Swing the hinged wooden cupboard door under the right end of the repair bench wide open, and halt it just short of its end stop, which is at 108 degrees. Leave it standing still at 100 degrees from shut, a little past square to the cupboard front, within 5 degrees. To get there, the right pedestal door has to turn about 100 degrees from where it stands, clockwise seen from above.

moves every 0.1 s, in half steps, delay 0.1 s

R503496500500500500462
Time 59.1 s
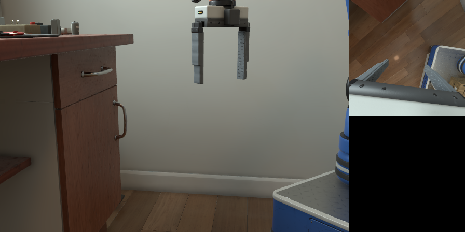C512 R530532497501600500582499557128

R499500507497498503500
R494504521497496507500
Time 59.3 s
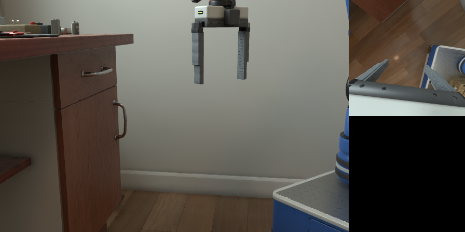C512 R530532497501600500582499557128

R487512538494494511500
R481520552493492515500
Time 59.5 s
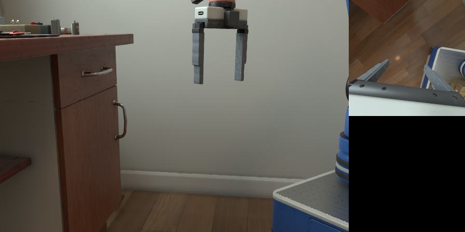C512 R529533501497600497581504559092

R476524568491490521500
R470528581491488526500
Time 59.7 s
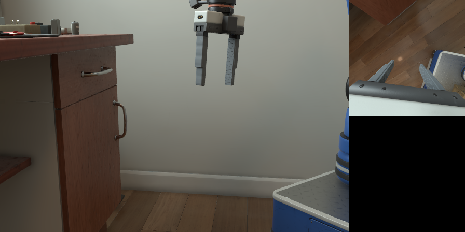C512 R526537508490599493578512562090

R465532590494486529500
R464534592496486530500
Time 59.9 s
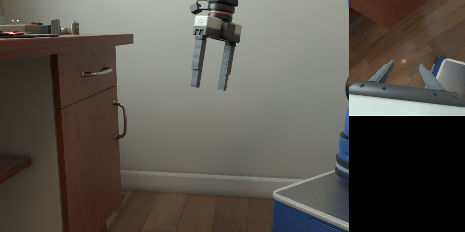C512 R523539515483598490574519564090

R461534592499488530500
R461532592503490531500
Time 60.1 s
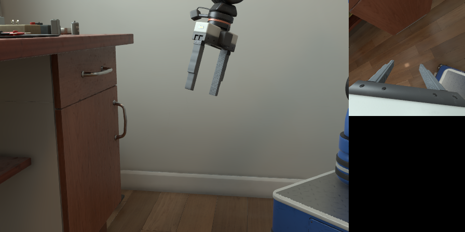C512 R518545527470595487567530568090

R460532591506490531500
R458534592508490532500
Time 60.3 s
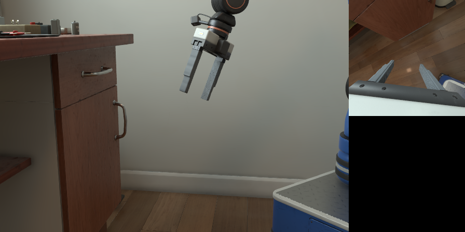C512 R514547535463592487562535570090

R456534593512490530500
R454534591514490530500
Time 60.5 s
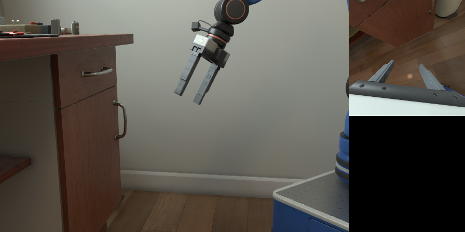C512 R510551545453588487555540573090

R452534590517492530500
R451534592520492529500
